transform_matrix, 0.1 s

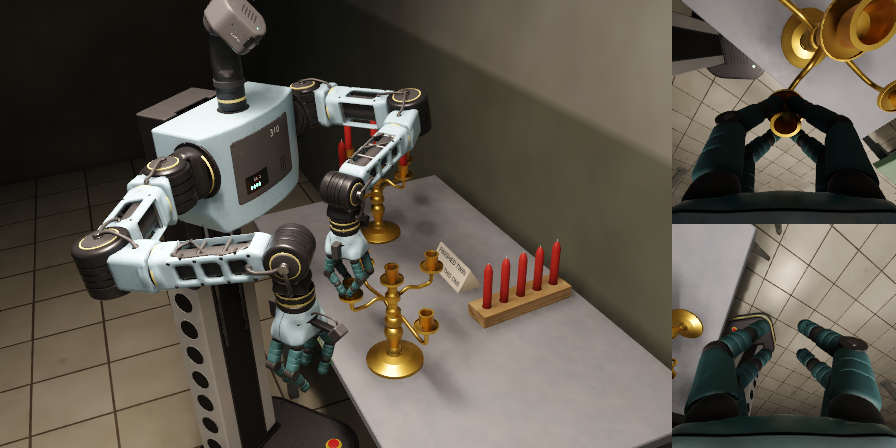R 473 -400 1089, 0 0 -100, -13 -99 0, 28, tips 19 -22 131, 19 22 131, -19 22 131, -19 -23 131. L 353 -64 1006, 0 0 -100, 100 3 0, 2, tips 19 10 131, 19 -8 130, -19 -6 131, -19 11 131. Base. Camera 993 -1059 1828, -48 72 -50, 85 52 -7
right matrix: 0.992 -0.129 0.000 0.473 -0.129 -0.992 0.004 -0.400 0.000 -0.004 -1.000 1.089; gripper: 0.028; thumb: 0.019 -0.022 0.131; index: 0.019 0.022 0.131; middle: -0.019 0.022 0.131; ring: -0.019 -0.023 0.131
left matrix: -0.033 0.999 -0.001 0.353 0.999 0.033 0.002 -0.064 0.002 -0.001 -1.000 1.006; gripper: 0.002; thumb: 0.019 0.010 0.131; index: 0.019 -0.008 0.130; middle: -0.019 -0.006 0.131; ring: -0.019 0.011 0.131
base: 0.000 0.000 0.000

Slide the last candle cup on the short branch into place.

right matrix: 0.992 -0.129 0.000 0.473 -0.129 -0.992 0.003 -0.400 0.000 -0.003 -1.000 1.089; index: 0.019 0.023 0.131
left matrix: 0.002 1.000 -0.002 0.350 1.000 -0.002 0.003 -0.062 0.003 -0.002 -1.000 1.006; gripper: 0.000; thumb: 0.019 -0.001 0.125; index: 0.019 0.008 0.121; middle: -0.019 0.010 0.121; ring: -0.019 -0.009 0.121
